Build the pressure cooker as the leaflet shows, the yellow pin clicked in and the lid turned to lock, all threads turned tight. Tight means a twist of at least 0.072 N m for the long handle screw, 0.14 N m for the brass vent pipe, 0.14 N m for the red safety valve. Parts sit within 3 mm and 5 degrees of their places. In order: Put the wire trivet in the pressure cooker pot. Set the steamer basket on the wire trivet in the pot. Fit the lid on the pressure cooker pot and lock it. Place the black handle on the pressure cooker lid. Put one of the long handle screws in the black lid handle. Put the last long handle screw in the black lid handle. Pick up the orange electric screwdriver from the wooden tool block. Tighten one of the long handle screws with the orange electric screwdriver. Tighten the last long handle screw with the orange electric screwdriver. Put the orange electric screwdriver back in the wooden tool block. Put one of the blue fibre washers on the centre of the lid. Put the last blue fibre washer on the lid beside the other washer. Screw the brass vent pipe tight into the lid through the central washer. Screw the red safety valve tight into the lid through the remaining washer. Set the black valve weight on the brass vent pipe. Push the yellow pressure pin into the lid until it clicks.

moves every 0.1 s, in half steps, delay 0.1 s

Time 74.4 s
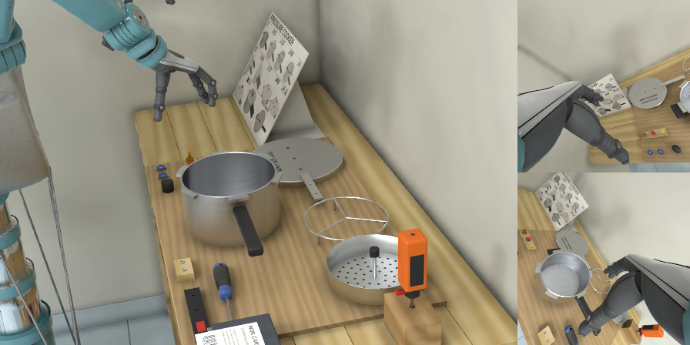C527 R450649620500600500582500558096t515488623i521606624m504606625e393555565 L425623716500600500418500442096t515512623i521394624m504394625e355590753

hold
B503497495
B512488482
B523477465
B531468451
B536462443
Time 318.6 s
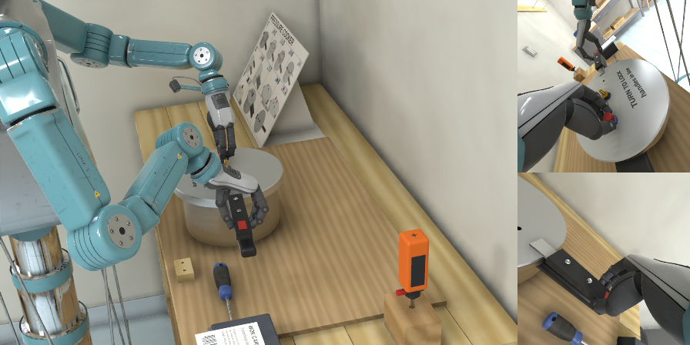C527 R475703595500600500599500515027t516524625i521566625m505567625e424663524 L464701672500600500463500593009t517465624i524438625m507444624e389643710

hold
Lt501479492i497515495m499508497
Lt506483494
L497500500500500500500t509486495i497516494m499507497
Lt510485495i497517494m500507497
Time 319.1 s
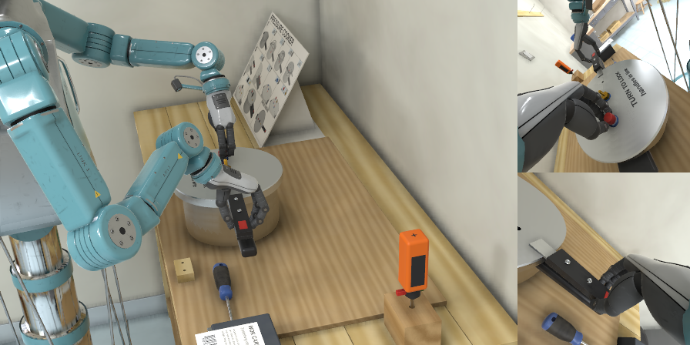C527 R475703596500600500599500515027t516525625i521566625m505567625e424663524 L464701672500600500465500594001t506459621i524439625m506447624e390643710

Lt511484495
Lt511483494
Lt510485495i496515495m499505498
Lt504494498i498506498m499502499
L496500501t499500500i500500499m500499500
Lt500501500i501499500
Lt501502500i500498500m501498500
Lt501502500i500498500m500497500
Lt502505500i500496500m500494500
Lt505508502i500495500m500489501
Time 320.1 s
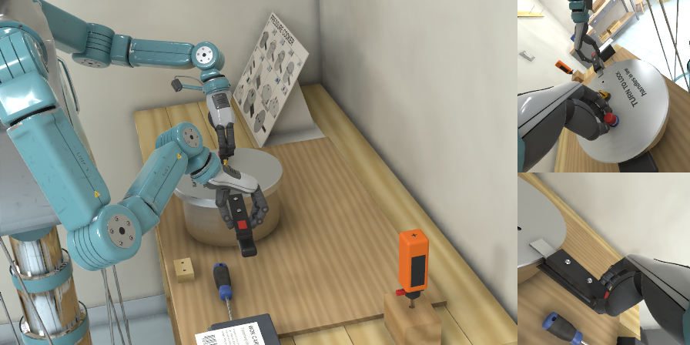C527 R475703595500600500599500515027t516525625i521566625m505567625e424663524 L464700672500600500465500594006t506462622i525437625m507445624e390643709

Lt509510502i499497500m500489501
Lt510509502i499501500
Lt505503501m500499501
hold
Lt499498500
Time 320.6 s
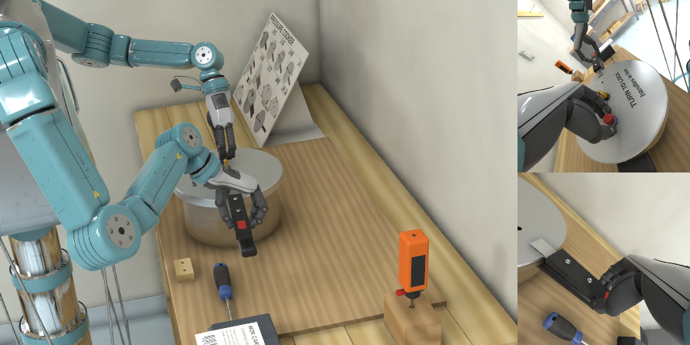C527 R475703596500600500599500515027t516525625i521566625m505567625e424663524 L463700672500600500465500594024t516473624i524434625m506433625e389643709

hold
hold
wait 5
L497498500500484500500
L494498499500468500500
L494498499500458500500
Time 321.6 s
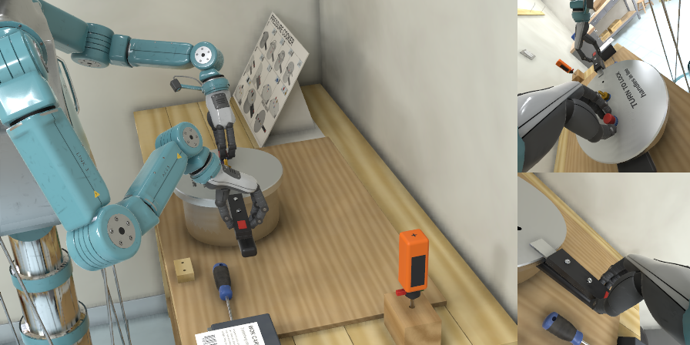C527 R475703596500600500599500515027t516525625i521566625m505567625e424663524 L463700672500600500461500592021t515471624i524435625m506435626e388643710

L497500500500452500500
L500502500500436500500
L500500500500418500500
L500500500500408500500
L502500499499404498500
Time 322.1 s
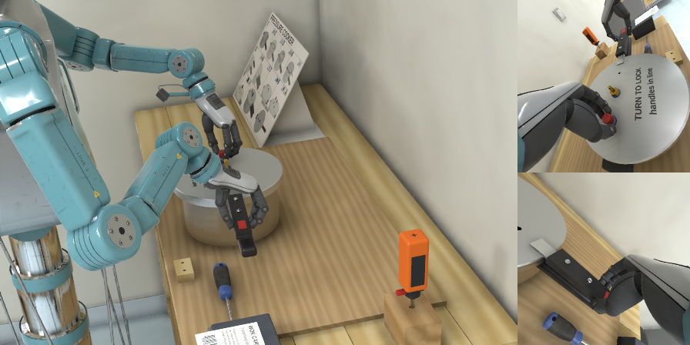C527 R475703596500600500599500515027t516525625i521566625m505567625e424663524 L463700672499600501420499560021t515471624i524435625m506435626e378646713

L502500499499402498500
L502500499500402500500
L501500502500404500500
L501500502502410499500
L500500500503428500500
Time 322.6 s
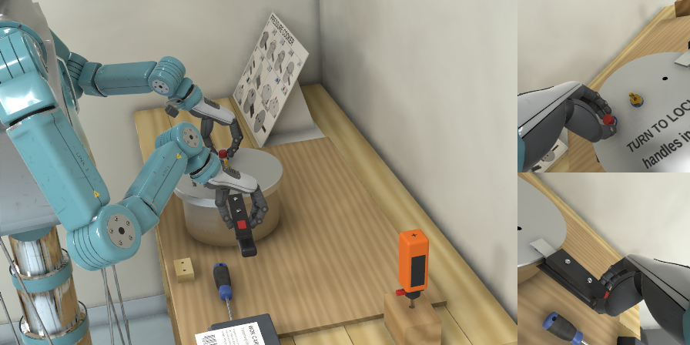C527 R475703596500600500599500515027t516525625i521566625m505567625e424663524 L463700672500600499403500477021t515471624i524435625m506435626e374659699

L500500500501448502500
L500502500501470502500
hold
hold
Lt500498500i500503500m500504500
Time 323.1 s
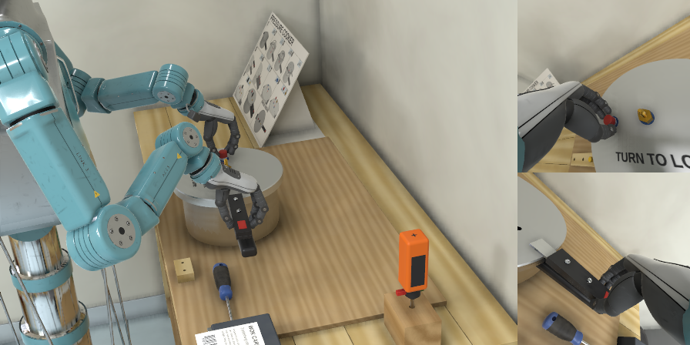C527 R475703596500600500599500515027t516525625i521566625m505567625e424663524 L463700672501600500420500440021t515471624i524435625m506435626e377664688

Ri499486496m499494498 Lt500496500i500505500m500506500
Li500505500
Lt500501500i500505500m500506500
Li500501500m500506500
Lt500495499i499503499m500503499
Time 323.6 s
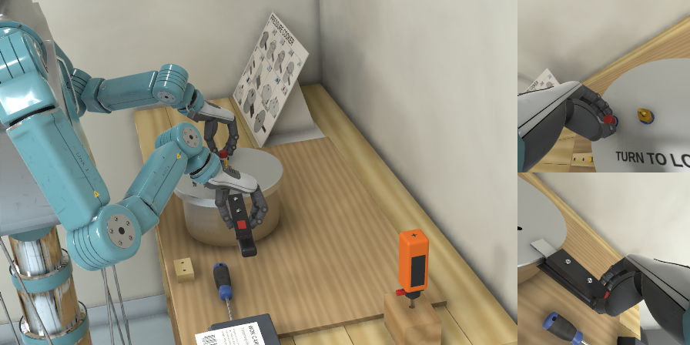C527 R475703596500600500599500515027t516525625i521566626m504567625e424663524 L463700672500600500420501440015t515471624i524440626m507442626e377664688

Lt501484496i498506498m499505497
Lt502479493i498508497m499507495
Lt502481494
Lt502482494i499510497m500508496
L500500500
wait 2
L500500500500520500500
L500500500500538500500
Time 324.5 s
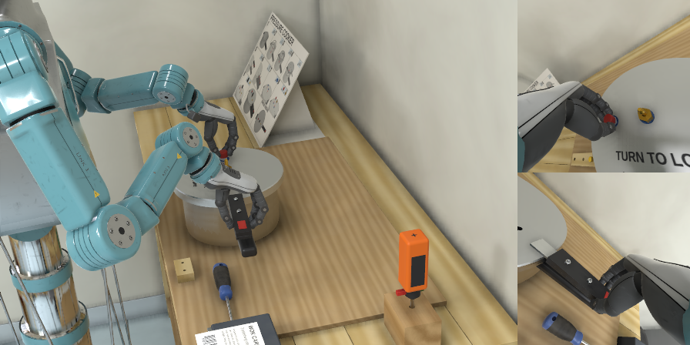C527 R475703596500600500599500515027t516525624i521566626m504567625e424663524 L463700672500600500419500441011t516468624i525441626m506443625e377664688

L500500500500548500500t501480493i497511496m499509496
R500500500 L499500498498550501500t499478492i497512495
L499500498498552501500t498476491i497514495m500509496
L499500498500548500500t498476490i497516494
L499500498500536500500t496476491
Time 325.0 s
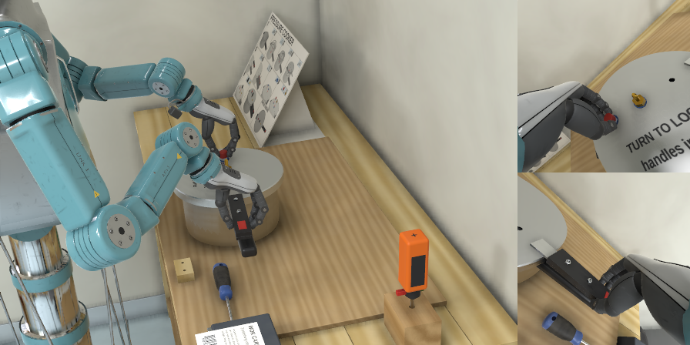C527 R475703595500600500599500515027t515525624i521566626m504567625e424663523 L463700672500600500402500481009t520466624i524439626m506445625e373660699

R500500500 L500500500500496500500
Lt493477490
hold
Lt492477490m499507496
hold
Lt494480493i498514495m500506497
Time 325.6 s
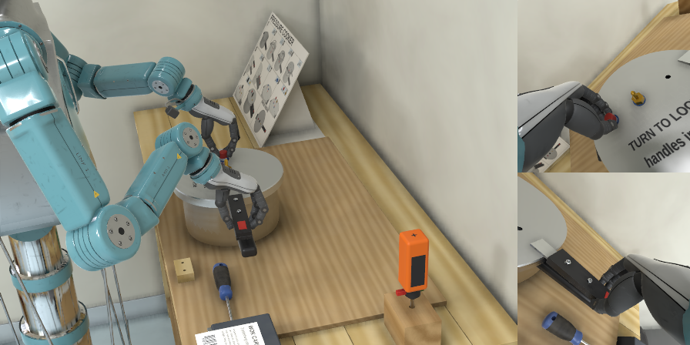C527 R475703595500600500599500515027t515525624i521566626m504567625e424663523 L463700672500600500401500483009t520466624i524439626m506445625e373659700

Lt497492498i499506499m500502499
Lt501500500i500499500m501500500
Lt501501500m500499500
Lt501502500i500498500m500498500
Lt500502500i500498500m500497500
Rt502521494m501494498 Lt500504500i500496500m500495500
hold
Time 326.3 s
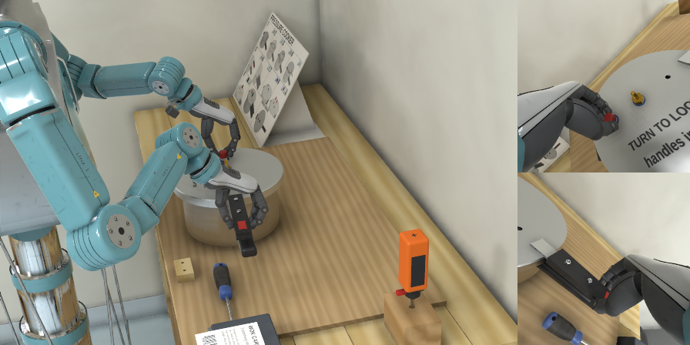C527 R475703595500600500599500515027t515525624i521566626m504567625e424663523 L463700672500600500401500483014t521469624i524436626m506443625e373659700

Lt500501500m500497500
Lt498499500i500500499m500495500
Lt496499500i500502499
Lt495500500
hold
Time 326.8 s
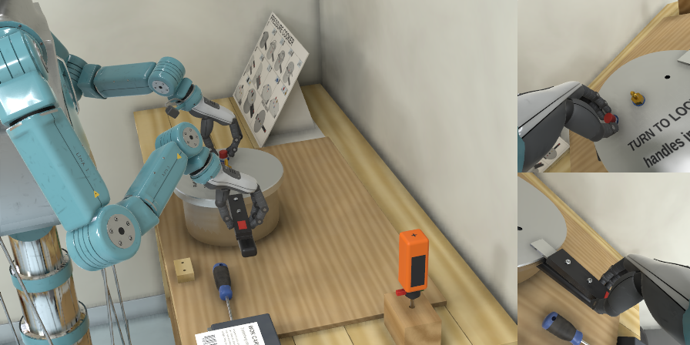C527 R475703595500600500599500515027t515525624i521566626m505567625e424663523 L463700672500600500401500483021t519471624i524434626m506436625e373659700

Li500501500
Lt499500500
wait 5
L500500497500484500500
L502502493498468501500
L502502493498460501500
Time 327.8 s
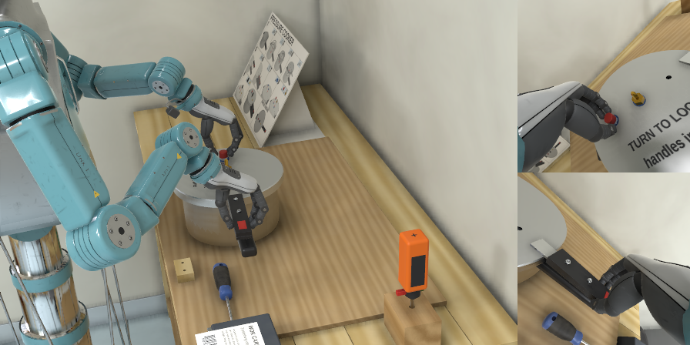C527 R475703595500600500599500515027t515525624i521566626m505567625e424663523 L463700672500600500402500479021t516471624i524435625m506435625e373660699

L500500497500456500500
L500500500500454500500
L500500500500458500500
L500500500503474500500
L500500500503490500500
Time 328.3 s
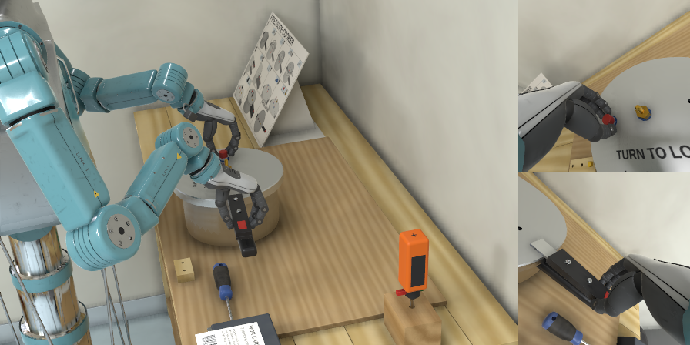C527 R475703595500600500599500515027t515525624i521566626m505567625e424663523 L463700671500600499418499443021t516471624i524435625m506435625e377664688

hold
Lt499498500i500503500m500502500
Lt499495500i500505500m500504500
Li500505500
Lt500496500i500505500m500504500
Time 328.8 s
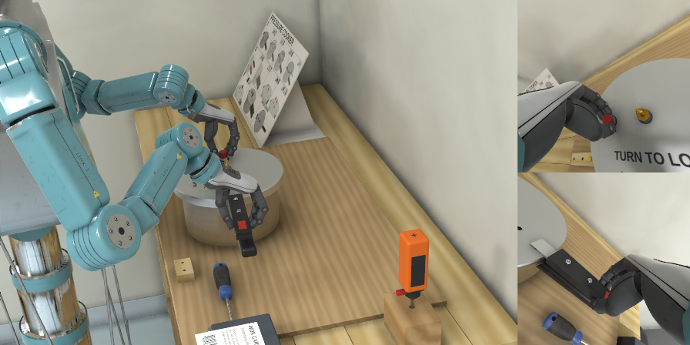C527 R475703595500600500599500515027t515525624i521566626m505567625e424663523 L463700671500600500420500440016t515469624i524438626m506438625e377665686

Lt500501500i500501500m500504500
Lt501495499i499503499m500502500
Lt502485495i498507497m500505497
Lt503476491i498511496m500508495
Lt502481493i499509497m500507496
Li499510497
Lt502482494i498510497m499508497
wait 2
L500500500500518500500
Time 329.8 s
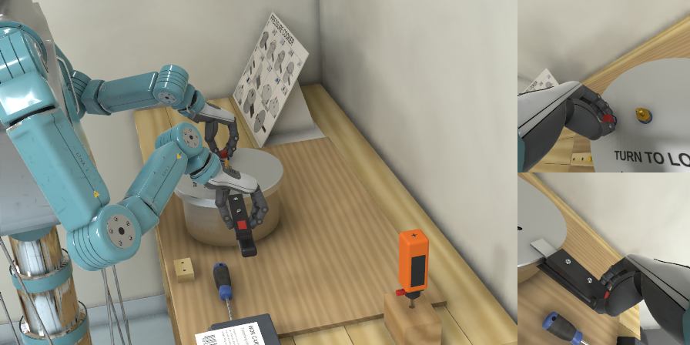C527 R475703595500600500599500515027t515525624i521566626m505567625e424663523 L463700671500600500420500440011t515466624i524441626m506440625e377665686

L498500501500538500500t502480493i498510496
L498500501498548501500e485480551
L500500500498550501500t501478491i498512495m500509496
L500500500499552498500t500476490i497514494m500510495
L499500498499550498500t498476490i497514495
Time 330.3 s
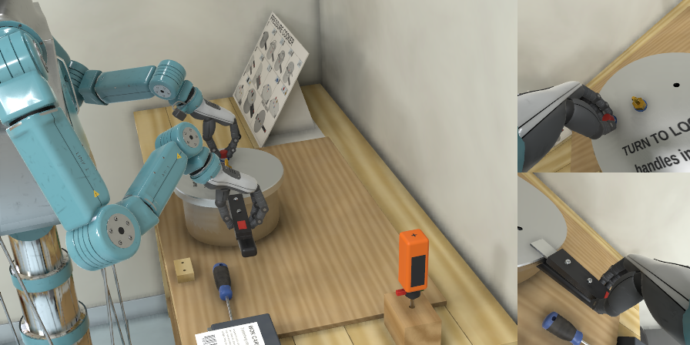C527 R475703595500600500599500515027t515525624i521566626m505567625e424663523 L463700671500600500404500472009t519465624i525440625m505441624e374661695

L499500498500536500500
L500498497500524500500t495478491m500508496
R500500500 L500500500500492500500
Lt493478491i497516494m501508496
hold
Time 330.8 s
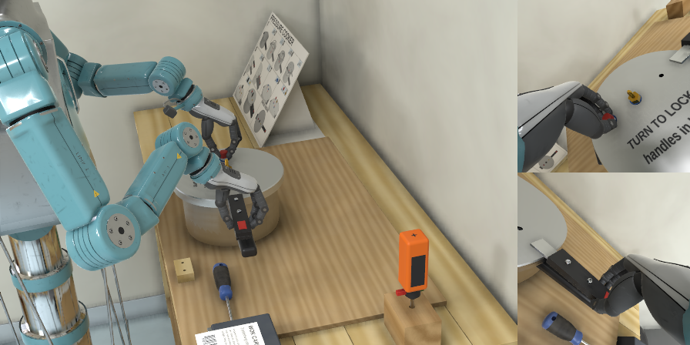C527 R475703595500600500599500515027t515525624i521566626m505567625e424663523 L463701671500600500401500488009t521464624i525439626m505442624e373658701

L500500500
Lt492478491
L499500498500506500500
L500500497500522500500
L500500497500534500500t491478490m500508496
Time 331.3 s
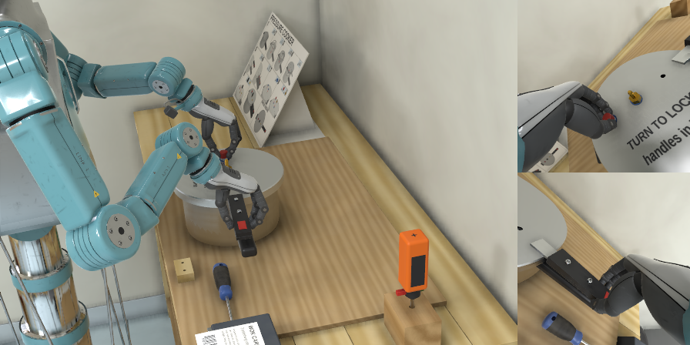C527 R475703595500600500599500515027t515525624i521566626m505567625e424663523 L463701671500600500400500490009t520465624i525439626m506442624e373659701

L500500497498534501500
L499500498498532501500t490478490
L499500498500532500500
L499500498500526500500t488479491
L500498497500514500500
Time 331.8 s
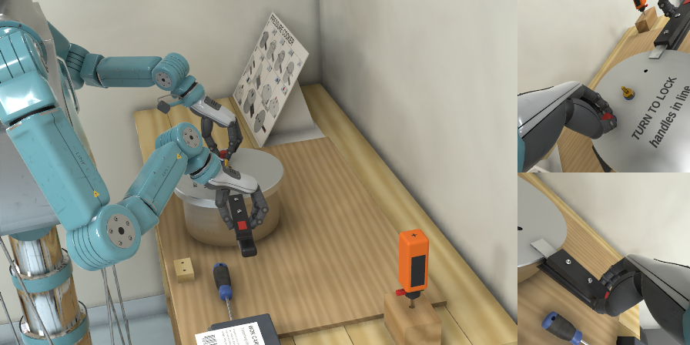C527 R475703595500600500599500515027t515525624i521566626m505567625e424663523 L463701671500600500402500519008t521464623i525439626m505442624e373654707

hold
Rt504521494
hold
R501500502
R504500502500496500500 L499500498
R505500503500494500500
R507500502
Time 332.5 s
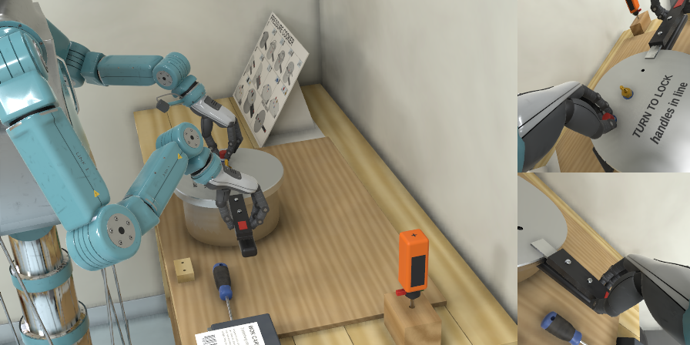C527 R475703595500600500599500516027t516525625i521566626m505566625e424663523 L463701671500600500402500522008t520464624i525439626m505442624e374653708

Lt494488496i498509497m500504498
Lt499499500i500501500m500501500
R503500503 Lt500501500i500499500m500499500
Lt500501500i500498500m500498500
Lt499501500i500498500m500497500
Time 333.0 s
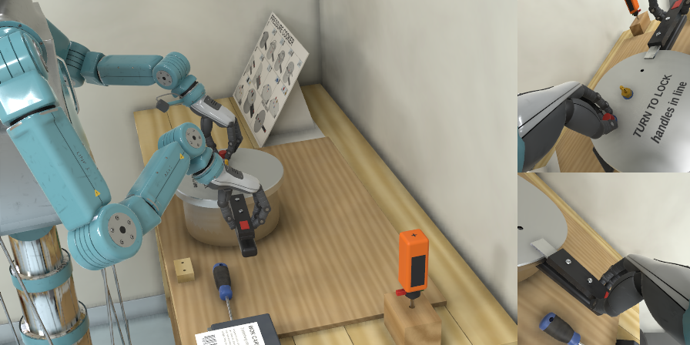C527 R476703595500600500599500517027t516525625i521566626m505566625e424662523 L463700671500600500403500522012t521466624i525438626m505442624e374653708

Lt499502500i500497500m500497500
L500500500t497507500i500494500m501492501
Lt495509500i499495500m501491501
Lt496506500m501493501
Lm501498500
Lt498500500
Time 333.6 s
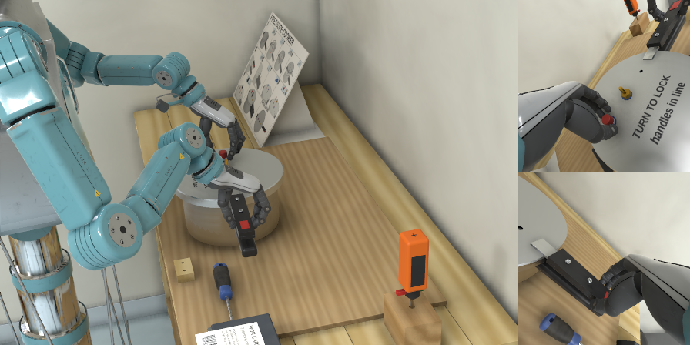C527 R476703595500600500598500517027t516525625i521566626m505566625e424662523 L463701671500600500403500523028t517474624i524431626m506431625e374653708

Lt499500500i500500499
L500490500
L500472500
L498456501
L494450505
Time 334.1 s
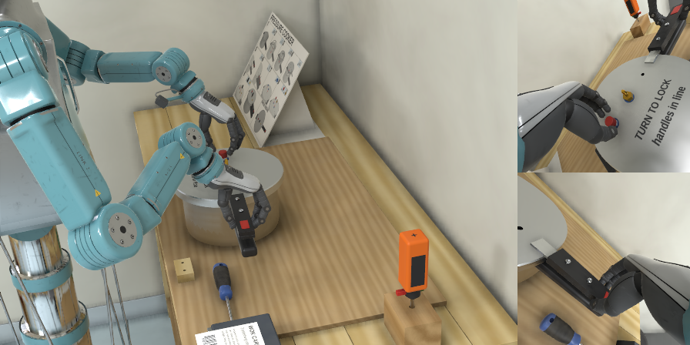C527 R476703596500600500598500517027t516525625i521566626m505566625e424662523 L463697671500600500403500523028t516475624i524431625m506432625e374652708

L479458515500502500500t500506500i500495500m500494500
L452476536500504500500t500511500i500489500m500489500
L429500552t500512500i500488500m500488500
L419522558498504501500
L420542557498504501500
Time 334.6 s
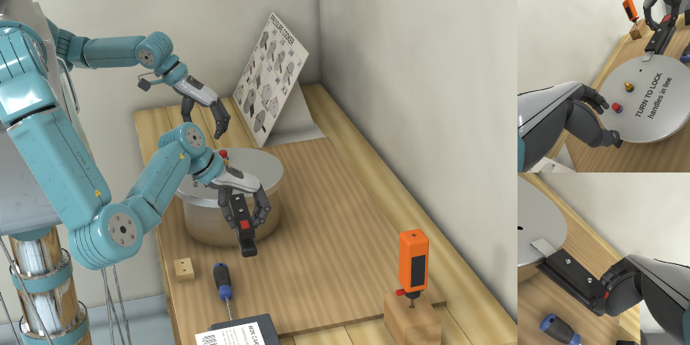C527 R476703596500600500598500517027t516525625i521566626m505566625e424662523 L451690679500600500403500525049t515485624i524421625m506421625e365647716

L423558555500504500500
Rt502521494 L431570551500504500500
L437580546500504500500
L445584540500504500500
L449580536500504500500
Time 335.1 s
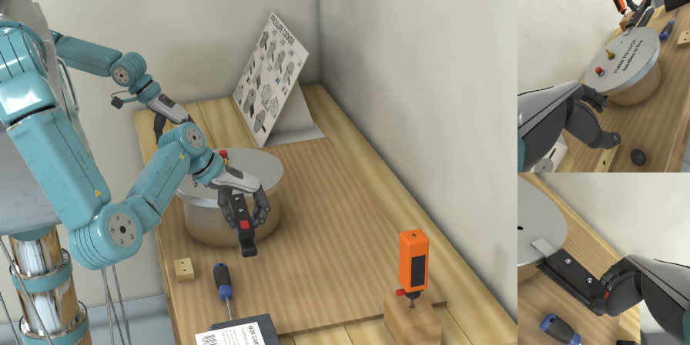C527 R476703596500600500598500517027t516525625i521566626m505566625e424662523 L432708693500600499404500528054t515487624i524419625m506419625e346638723

L456568531501504502500
L468550524
L480532514
L491514508
L497504503
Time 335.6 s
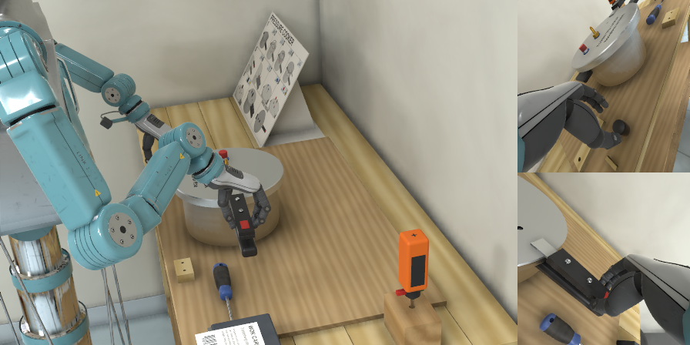C527 R476703595500600500599500517027t516525625i521566626m505566625e424662523 L424722699500600500405500531054t515487624i524419625m506419625e341637723

hold
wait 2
L502522499
L502542499
L500544500
L500536503
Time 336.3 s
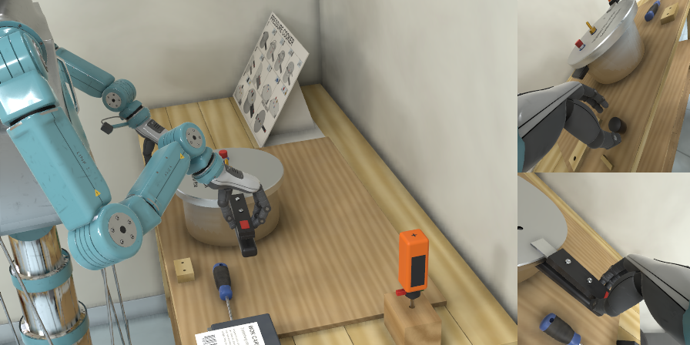C527 R476703595500600500599500517027t516525625i521566626m505566625e424662523 L424726699500600500405500530054t515487624i524419625m506419625e343639722

L501526502
L500520500
hold
L500504500
hold
